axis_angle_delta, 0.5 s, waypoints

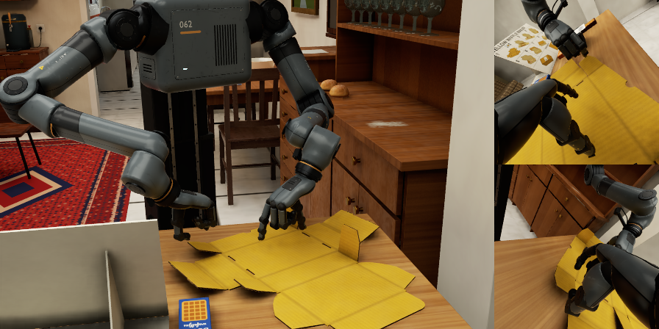R 374 -191 56, 0 14 -99, -1 99 14, 25, tips 17 18 111, 26 75 114, 6 44 74, -13 41 66. L 464 -14 50, 0 0 -100, 0 100 0, 65, tips 16 9 123, 29 -102 124, 6 -44 75, -13 -40 67. Base. Camera 1413 -721 589, -80 52 -30, 55 84 -3

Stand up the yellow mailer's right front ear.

right position: 0.0 0.0 0.0; gripper: 3.0; thumb: 0.0 -0.4 -0.3; index: 0.0 0.4 -0.4; middle: 0.0 0.0 0.1; ring: 0.0 -0.1 0.0
left position: 0.1 -0.7 -3.7; rotation: -0.45 -0.89 -0.10 0.2; gripper: 6.5; thumb: 0.0 0.0 0.0; index: 0.0 0.0 0.0; middle: 0.0 0.0 0.0; ring: 0.0 0.0 0.0
base: 0.0 0.0 0.0
